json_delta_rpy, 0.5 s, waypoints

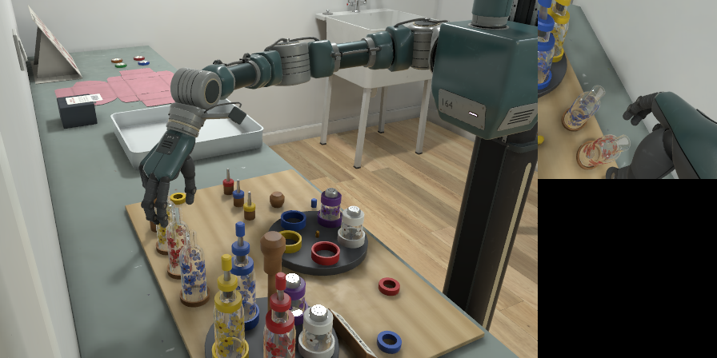R 747 -16 156, 0 0 -100, 82 57 0, 68, tips 15 5 124, 24 88 125, 7 88 125, -10 40 66, -21 39 60. Base. Camera 930 747 621, -39 -79 -47, -90 44 0

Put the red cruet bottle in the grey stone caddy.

{"arm": {"position": {"x": -1.1, "y": -0.4, "z": -43.8}, "grip": 0.55, "thumb": {"thumb_x": 0.1, "thumb_y": 8.8, "thumb_z": 0.0}, "index": {"index_x": 0.0, "index_y": -8.3, "index_z": 0.0}, "middle": {"middle_x": 0.0, "middle_y": -8.2, "middle_z": 0.0}, "ring": {"ring_x": -0.1, "ring_y": 0.2, "ring_z": 0.0}, "little": {"little_x": -0.5, "little_y": -0.2, "little_z": -0.6}}}
